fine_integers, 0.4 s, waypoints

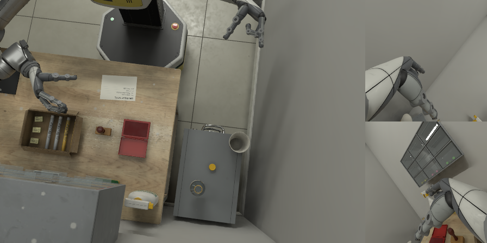R 564 -52 442, 4 99 -14, 95 0 31, 104, tips 9 -10 133, 25 112 135, 7 113 135, -11 113 131. L 333 507 499, 96 -23 -14, -26 -93 -27, 73, tips 9 10 133, 17 -111 135, 6 -47 81, -11 -44 71. Camera 777 378 1495, -15 -3 -99, -13 99 -1
56389,-5237,44246,-11665,-15379,-13799,10370,877,-993,13308,2491,11222,13493,655,11266,13535,-1140,11305,13136,33306,50663,49884,-22728,5832,-20473,7274,874,1011,13301,1677,-11074,13479,627,-4691,8062,-1096,-4356,7145

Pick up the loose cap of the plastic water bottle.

56405,-5174,44262,-11653,-15379,-13812,10370,876,-993,13308,2491,11222,13493,654,11266,13535,-1140,11305,13136,35342,44950,51551,-23312,7292,-25202,7266,878,986,13311,1662,-11255,13477,630,-4667,8067,-1091,-4352,7131
